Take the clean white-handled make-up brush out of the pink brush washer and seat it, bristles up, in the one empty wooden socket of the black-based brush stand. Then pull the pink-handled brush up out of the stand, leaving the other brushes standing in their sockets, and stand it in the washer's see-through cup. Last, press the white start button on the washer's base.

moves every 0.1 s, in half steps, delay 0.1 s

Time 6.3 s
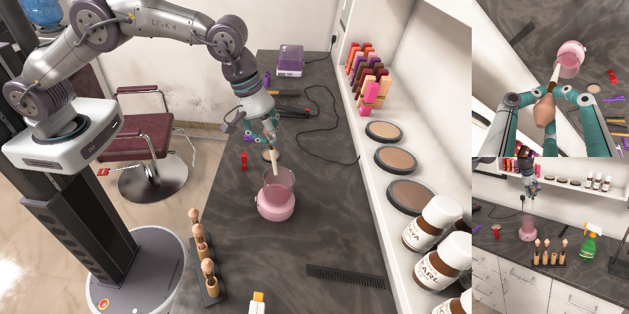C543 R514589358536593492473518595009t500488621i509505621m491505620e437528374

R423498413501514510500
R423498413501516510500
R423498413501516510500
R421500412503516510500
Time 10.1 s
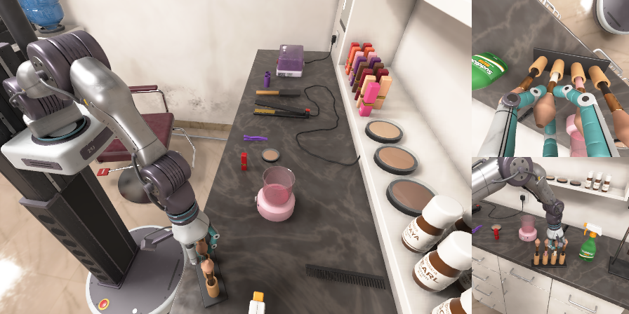C543 R477634316517598488508511599012t500486622i510506621m489506621e432539347

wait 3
Rt500501499
hold
R498500500
Rt500501500i499500499
hold
hold
Rt500487501i513507501m488507501
Rt500482501i517510501m483510501
Rt500486501i514508502m486508501
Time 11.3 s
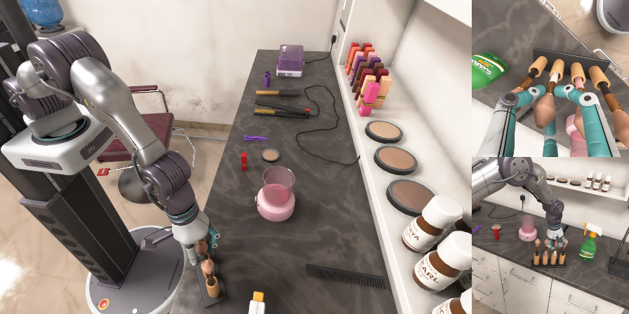C543 R477634316517598488508511599018t500483622i513508621m487508621e432539347

Rt500494501m493504501
Ri502501501
hold
R494490502t500501500
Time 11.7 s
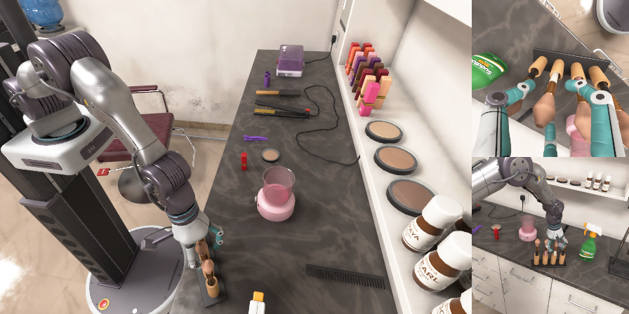C543 R477634316517598488508511599048t500469623i526515623m473515623e432539347

R490472507
R485452509
R479438514
R475432518500500498500
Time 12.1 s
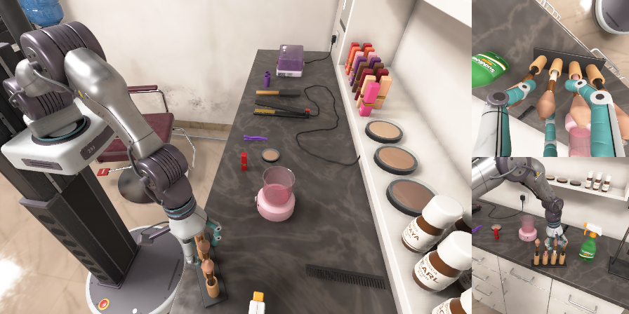C543 R475629317517598488508511599047t500470623i526515623m473515623e431534349

R476432522498500496500
R476446528495500490500
R479470540491502483500
R483488545488502477500
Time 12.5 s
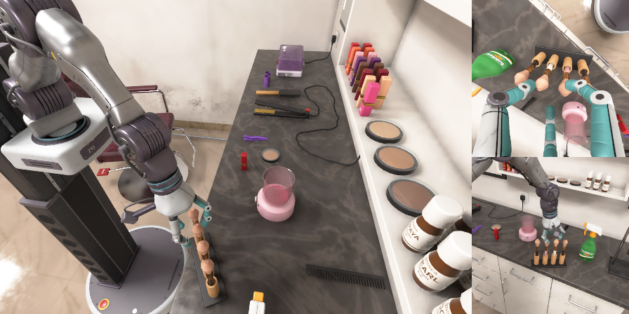C543 R471616321521597485508513599047t500470623i526515623m473515623e424522354

R487496543488500475500
R490498531491500481500
hold
hold
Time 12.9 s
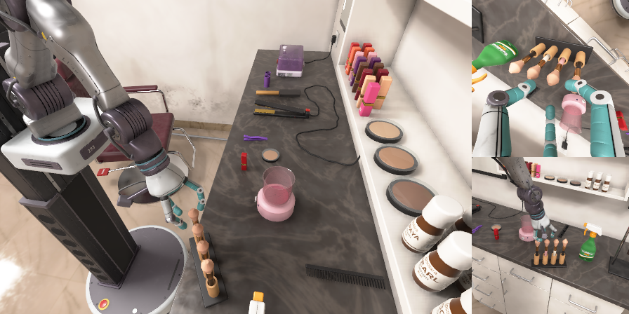C543 R469615329535591478512520597047t500470623i526515623m473515623e420516359

hold
hold
hold
hold
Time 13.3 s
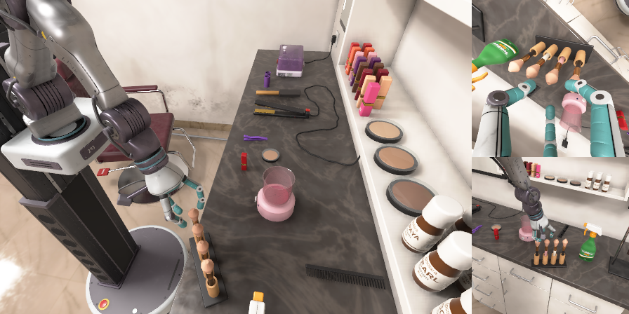C543 R469615329536591477512520597047t500470623i526515623m473515623e420516360

hold
R502516498500498500500
R504534496
R508550493
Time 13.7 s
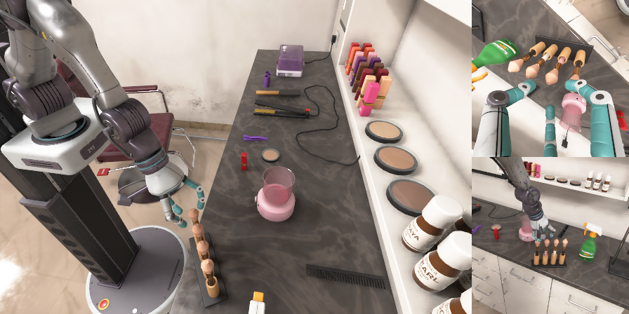C543 R469615329536591477512520597047t500470623i526515623m473515623e421516359

R509554491500500500500
R509558491
R510556493
R508548493
